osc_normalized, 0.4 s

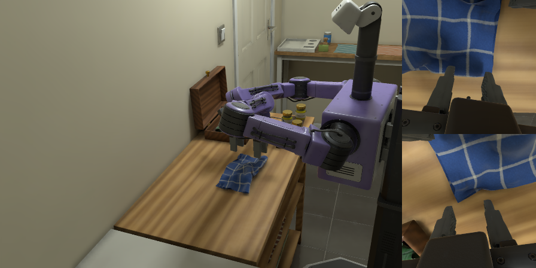R 506 8 859, 0 4 -100, 7 100 4, 44. L 396 18 860, 0 3 -100, -7 -100 -3, 42. Base. Camera -166 1277 1642, 50 -74 -45, -85 -53 -7

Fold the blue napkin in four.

[-0.051, -0.024, -0.104, -0.007, -0.002, 0.161, 0.07, -0.019, -0.091, -0.106, -0.006, 0.001, 0.150, 0.11, 0.000, 0.000, 0.000]
